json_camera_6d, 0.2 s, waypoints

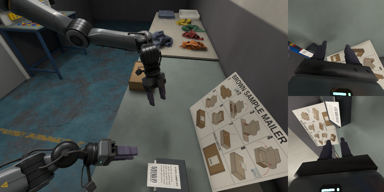R -44 205 487, 89 16 43, -42 64 64, 30. L 64 18 640, 20 87 45, 79 -41 44, 58. Base. Camera 1394, 0 -73 -69
{"right": {"position": [-0.044, 0.205, 0.487], "rotation": [0.170, 0.752, -0.637, -0.424, 0.639, 0.642], "gripper": 0.030}, "left": {"position": [0.064, 0.018, 0.640], "rotation": [-0.572, -0.266, 0.776, 0.795, -0.413, 0.445], "gripper": 0.058}, "base": [0.000, 0.000, 0.000]}

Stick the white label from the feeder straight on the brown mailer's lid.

{"right": {"position": [-0.044, 0.205, 0.487], "rotation": [0.170, 0.752, -0.636, -0.424, 0.639, 0.642], "gripper": 0.030}, "left": {"position": [0.063, 0.017, 0.641], "rotation": [-0.572, -0.266, 0.776, 0.795, -0.413, 0.445], "gripper": 0.058}, "base": [0.006, -0.032, 0.000]}
